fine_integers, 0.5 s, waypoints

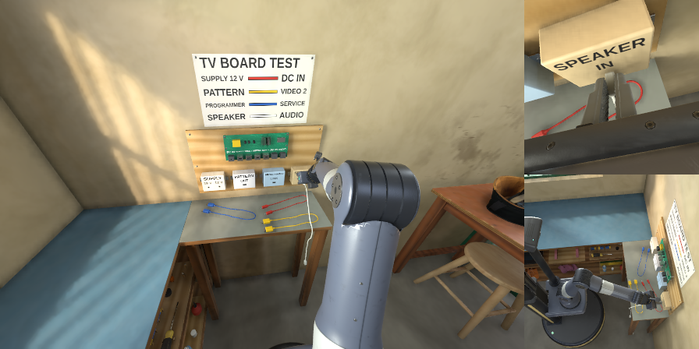R 671 -146 900, 72 -1 -69, -1 -100 0, 11. Base. Head -8 32. Camera 30 141 1358, 84 -12 -53, -14 -99 0
67062,-14608,90014,28834,-194,12307,1075,0,0,0,-1382,5583

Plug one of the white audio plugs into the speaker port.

66838,-14740,90059,28807,-243,12264,0,24,-8,2,-1377,5585
